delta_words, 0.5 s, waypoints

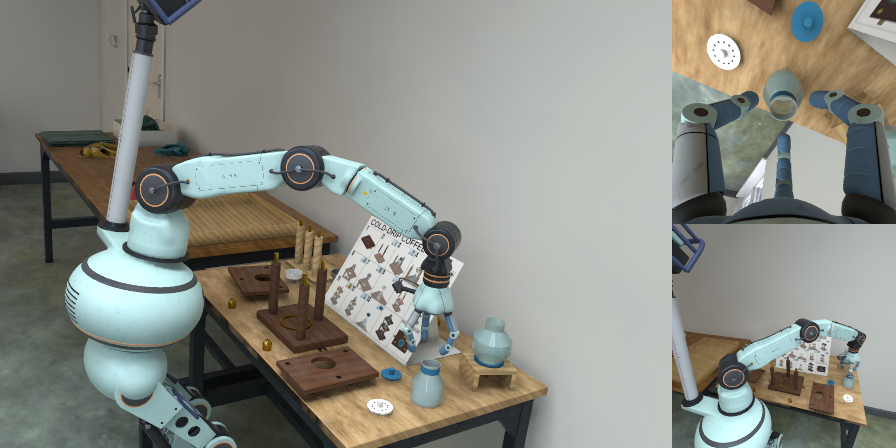R 273 699 1384, 0 100 0, 87 0 49, 64, tips 0 -40 147, 35 20 147, -34 20 147. Base. Camera 839, 3 30 95, 100 -9 0

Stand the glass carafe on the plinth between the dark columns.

R right 11 down 3 near 12 ccw 3t500500500i500500501m500500500 B500500500
